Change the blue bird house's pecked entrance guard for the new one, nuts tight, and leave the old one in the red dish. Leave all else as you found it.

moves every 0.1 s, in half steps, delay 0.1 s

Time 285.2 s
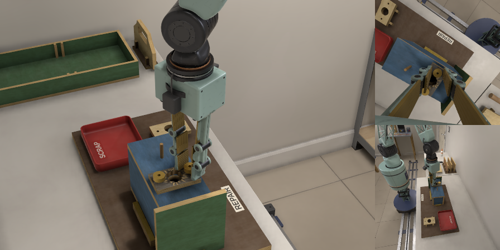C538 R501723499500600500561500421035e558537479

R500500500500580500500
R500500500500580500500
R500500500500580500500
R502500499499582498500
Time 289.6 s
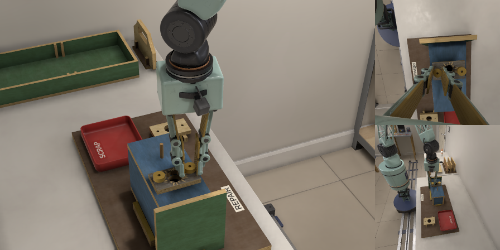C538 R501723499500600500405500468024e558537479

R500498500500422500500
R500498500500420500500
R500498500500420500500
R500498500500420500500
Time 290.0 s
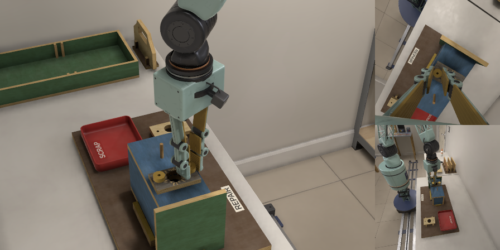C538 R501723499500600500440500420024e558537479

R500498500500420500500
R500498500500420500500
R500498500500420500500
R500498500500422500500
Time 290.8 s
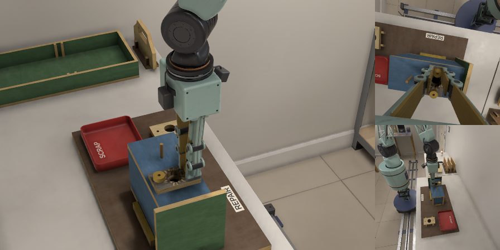C538 R501723499500600500554500416024e558537479

R500498500500420500500
R500498500500422500500
R500498500500422500500
R500498500499420498500
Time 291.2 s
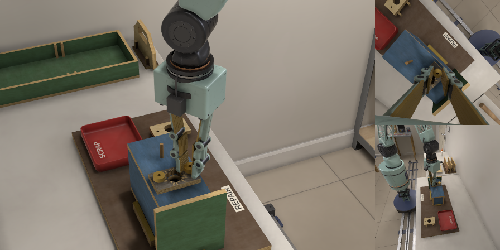C538 R501723499500600500592500461024e558537479

R500498500499420498500
R500498500500420500500
R500498500500430500511
R500498500500462500500
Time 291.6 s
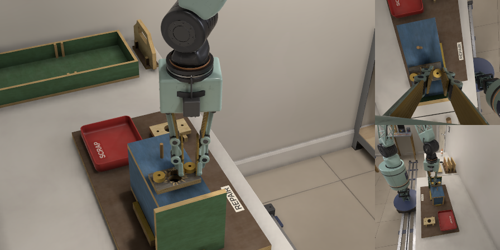C538 R501723499500600500598500520024e558537479

R500498500500488500500
hold
R500502500500512500500
R500502500500542500500
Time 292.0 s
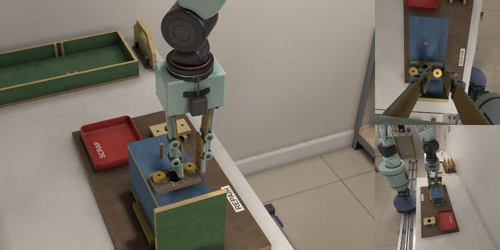C538 R501722499500600500595500531035e558537479

R500500500500570500500
R500500500500582500500
R500500500500582500500
R500500500500580500500
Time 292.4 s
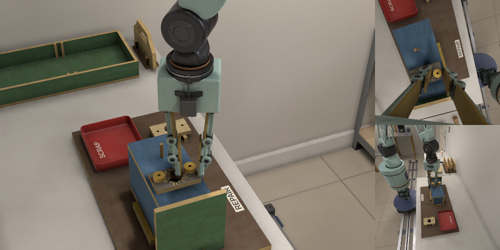C538 R501723499500600500598500479035e558537479

R500500500500578500500
R500500500500580500500
R500500500500580500500
R500500500500580500500
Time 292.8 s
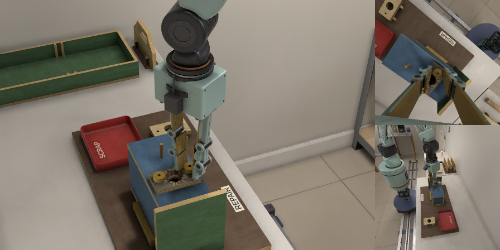C538 R501723499500600500568500427035e558537479

R500500500500578500500
R500500500499578498500
R502500499499580498500
R500500500500580500500
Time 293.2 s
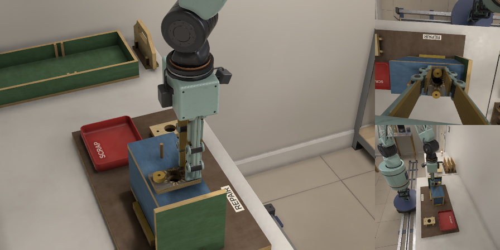C538 R501723499500600500515500401035e558537479

R500500500500580500500
R500500500500578500500
R500500500500578500500
R500500500500580500500
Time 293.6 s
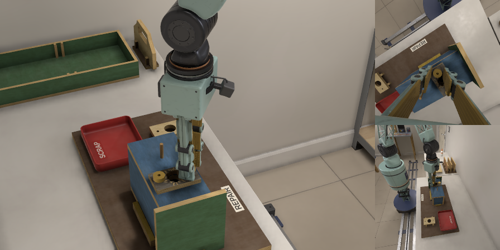C538 R501723499500600500456500410035e558537479

R500500500500580500500
R500500500500580500500
R500498500500580500500
R500500500500578500500
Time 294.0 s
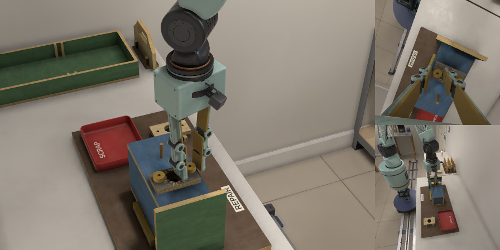C538 R501723499500600500412500452035e558537479

R500500500500578500500
R500500500500580500500
R500500500500580500500
R500500500500578500500
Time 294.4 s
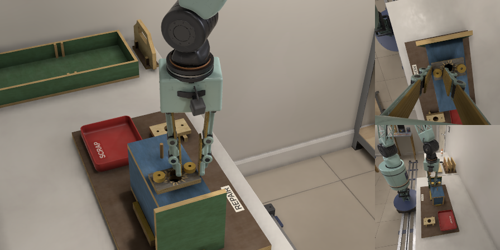C538 R501723499500600500400500510035e558537479

R500500500500578500500
R500500500500580500500
R500500500500580500500
R500500500500580500500
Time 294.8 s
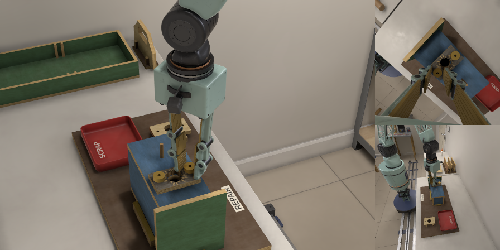C538 R501723499500600500424500564035e558537479

R500500500500580500500
R500500500500580500500
R500500500500578500500
R500500500500578500500
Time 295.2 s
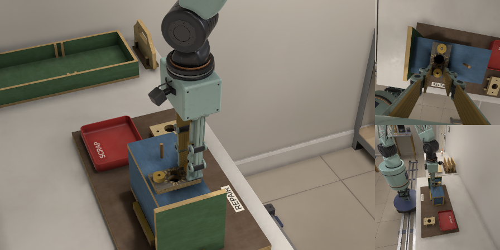C538 R501723499500600500474500597035e558537479

R500500500500562500500
R500500500500530500500
hold
hold
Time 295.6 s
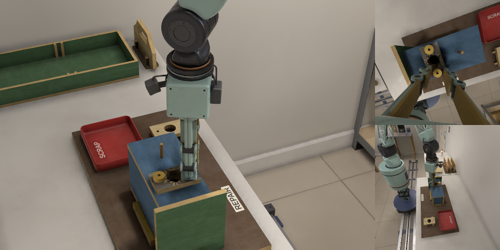C538 R501723499500600500510500600035e558537479

R499500498500500500475
R499500498500494500500
R500500500500466500500
R500500500500434500500
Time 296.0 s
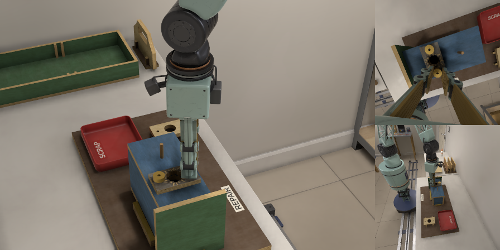C538 R501723499500600500499500600025e558537479

R500500500500420500500
R500500500500418500500
R500500500500418500500
R500500500500418500500
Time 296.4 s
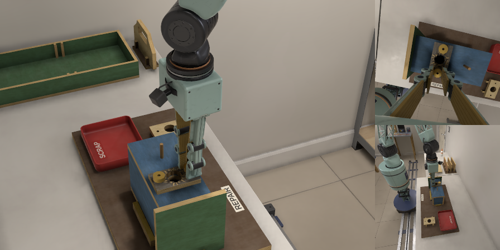C538 R501723499500600500442500581024e558537479

R500500500500420500500
R500500500500420500500
R500500500500418500500
R500500500500418500500
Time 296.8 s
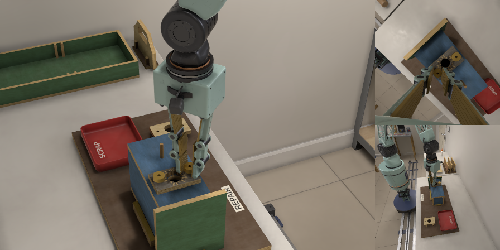C538 R501723499500600500405500532024e558537479

R500500500500418500500
R500500500500418500500
R500500500500420500500
R500500500500420500500
